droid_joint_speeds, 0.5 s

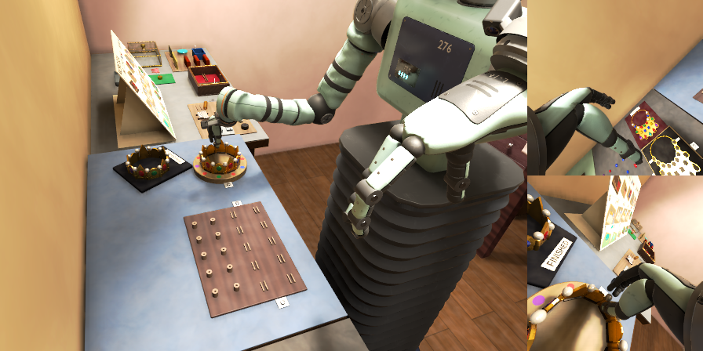R joints 10 15 -3 101 25 -135 133, 398 -382 58, 4 -4 -100, 6 -100 4, 20, tips 13 23 104, 20 56 105, 6 55 105. L joints 85 104 -60 114 119 -85 60, 420 373 462, 0 0 -100, -100 0 0, 81, tips 13 10 103, 18 -89 104, 3 -90 105. Torso joints 387. Base. Camera 615 533 651, -31 -73 -61, -94 34 6

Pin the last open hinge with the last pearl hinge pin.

[0.01, -0.03, 0.04, 0.05, 0.01, -0.06, -0.02, 0.52, 0.000, -0.015, 0.000, 0.000, 0.015, 0.001, 0.000, 0.016, 0.000, 0.00, 0.00, 0.00, 0.00, 0.00, 0.00, 0.00, 0.00, 0.000, 0.000, 0.000, 0.000, 0.000, 0.000, 0.000, 0.000, 0.000, 0.000, 0.000, 0.000, 0.000]
